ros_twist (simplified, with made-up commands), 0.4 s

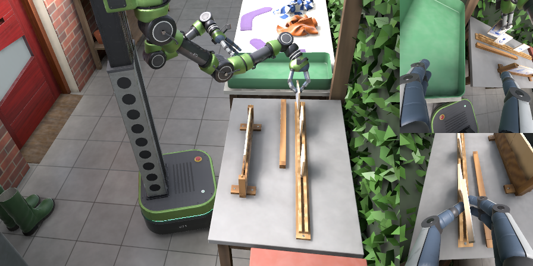R 660 -195 152, -20 -71 -68, -96 28 0, 2, tips 0 -9 144, 12 9 146, -12 10 146. L 429 143 192, 60 -51 -62, -33 -86 38, 126, tips 0 75 145, 12 -74 147, -12 -74 147. Base. Camera 168 -1556 1220, 1 74 -67, 99 -11 -11

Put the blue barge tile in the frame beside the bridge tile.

right_twist: {linear: {x: -0.158, y: -0.118, z: 0.098}, angular: {x: 0.00, y: 0.02, z: -0.02}}
right_gripper: {position: 0.000}
right_thumb: {thumb_x: 0.000, thumb_y: 0.000, thumb_z: 0.000}
right_index: {index_x: 0.000, index_y: 0.000, index_z: 0.000}
right_middle: {middle_x: 0.000, middle_y: 0.000, middle_z: 0.000}
left_twist: {linear: {x: 0.000, y: 0.000, z: 0.000}, angular: {x: 0.00, y: 0.00, z: 0.00}}
left_gripper: {position: 0.126}
left_thumb: {thumb_x: 0.000, thumb_y: 0.000, thumb_z: 0.000}
left_index: {index_x: 0.000, index_y: 0.000, index_z: 0.000}
left_middle: {middle_x: 0.000, middle_y: 0.000, middle_z: 0.000}
cmd_vel: {linear: {x: 0.000, y: 0.000}, angular: {z: 0.000}}
